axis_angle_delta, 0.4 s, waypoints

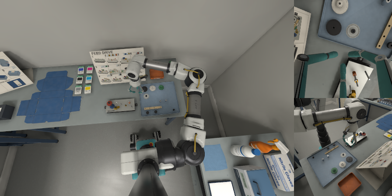R 516 22 906, 0 0 -100, -97 23 0, 30, tips 0 -22 200, 19 11 199, -18 11 199. Base. Camera 107 -11 1791, 36 -4 -93, -12 -99 0

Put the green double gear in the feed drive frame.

position: 3.7 -15.8 -0.4; rotation: -0.03 0.01 -1.00 9.8; gripper: 3.0; thumb: 0.0 0.0 0.0; index: 0.0 0.0 0.0; middle: 0.0 0.0 0.0
base: 0.0 0.0 0.0
